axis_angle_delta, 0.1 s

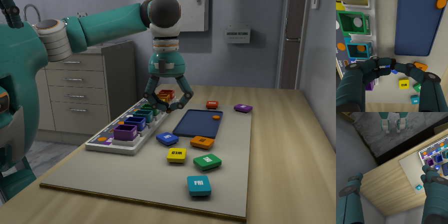R 370 -36 307, 0 0 -100, 0 100 0, 126, tips 0 -75 146, 12 74 147, -12 74 147. L 460 331 79, 1 0 -100, 90 44 1, 6, tips 0 14 130, 12 -9 131, -12 -9 131. Base. Camera 923 -162 310, -65 69 -33, 73 68 -3

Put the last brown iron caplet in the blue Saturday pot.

right position: 0.0 0.0 0.0
left position: -3.4 -4.3 -0.2; rotation: -0.71 0.71 -0.04 0.4; gripper: 0.0; thumb: 0.0 -0.4 -0.2; index: 0.0 0.4 -0.1; middle: 0.0 0.5 -0.2
base: 0.0 0.0 0.0
